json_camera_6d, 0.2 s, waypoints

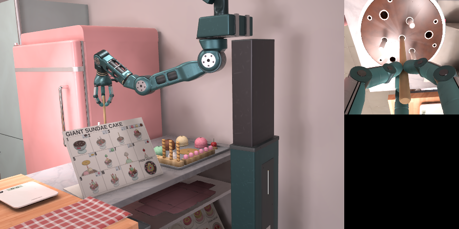R -351 -56 1833, 3 99 13, 24 12 -96, 5, tips 0 -8 151, 10 6 152, -12 7 152. Base. Camera 563, -4 -99 -16
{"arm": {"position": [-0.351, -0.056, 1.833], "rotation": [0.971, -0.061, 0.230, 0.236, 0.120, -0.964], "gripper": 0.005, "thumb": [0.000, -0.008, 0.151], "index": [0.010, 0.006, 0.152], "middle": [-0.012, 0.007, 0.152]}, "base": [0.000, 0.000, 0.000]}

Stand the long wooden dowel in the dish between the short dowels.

{"arm": {"position": [-0.351, -0.050, 1.834], "rotation": [0.971, -0.061, 0.230, 0.236, 0.121, -0.964], "gripper": 0.000, "thumb": [0.000, 0.004, 0.145], "index": [-0.009, -0.002, 0.140], "middle": [0.007, -0.002, 0.140]}, "base": [0.000, 0.000, 0.000]}
